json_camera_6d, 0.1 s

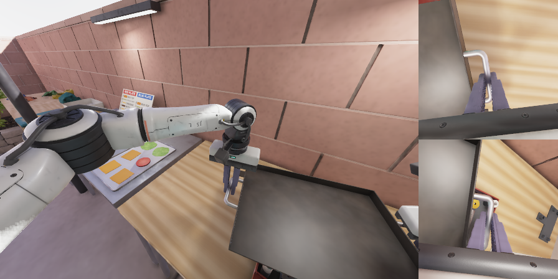R 504 248 318, 47 70 55, 85 -19 -49, 12. L 68 162 459, 0 85 53, -93 -19 31, 12. Base. Camera 1379, 0 -85 -53
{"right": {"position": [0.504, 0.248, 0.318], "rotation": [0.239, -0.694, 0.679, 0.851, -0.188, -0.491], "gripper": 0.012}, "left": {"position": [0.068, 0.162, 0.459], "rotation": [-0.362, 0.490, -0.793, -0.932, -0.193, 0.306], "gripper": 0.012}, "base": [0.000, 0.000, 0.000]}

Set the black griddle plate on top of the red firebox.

{"right": {"position": [0.501, 0.243, 0.312], "rotation": [0.249, -0.694, 0.675, 0.843, -0.188, -0.504], "gripper": 0.000}, "left": {"position": [0.065, 0.156, 0.453], "rotation": [-0.352, 0.499, -0.792, -0.936, -0.188, 0.297], "gripper": 0.000}, "base": [0.000, 0.000, -0.103]}
